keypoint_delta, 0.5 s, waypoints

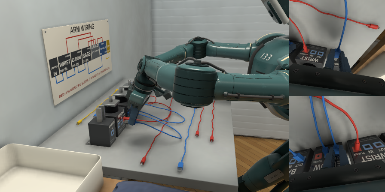R -66 430 1007, -33 94 9, -26 0 -96, 14. L -54 383 824, -32 94 9, -27 0 -96, 14. Base. Camera 483, -1 34 94, 100 3 0

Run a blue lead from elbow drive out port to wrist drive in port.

R545457525516500525494501501 L498510540503500512496500486
